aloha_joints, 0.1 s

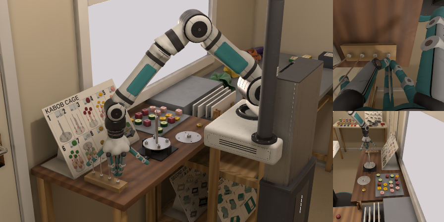R joints -48 38 101 0 41 -78, 422 405 939, 0 0 -100, -59 81 0, 1, tips 0 -6 148, 111 -36 131, 6 8 150, -6 7 151, -111 -36 131. Torso joints 754. Base. Camera -640 1687 1918, 50 -76 -41, -84 -55 0
[-0.841, 0.669, 1.766, -0.005, 0.707, -1.354, 0.00, 0.000, -0.006, 0.148, 0.111, -0.036, 0.131, 0.006, 0.008, 0.150, -0.006, 0.007, 0.151, -0.111, -0.036, 0.131, 0.754, 0.000, 0.000, 0.000]

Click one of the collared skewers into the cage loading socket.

[-0.840, 0.666, 1.766, -0.005, 0.710, -1.354, 0.00, 0.000, -0.003, 0.145, 0.111, -0.036, 0.130, 0.004, 0.006, 0.146, -0.004, 0.005, 0.146, -0.111, -0.036, 0.130, 0.754, 0.000, 0.000, 0.000]
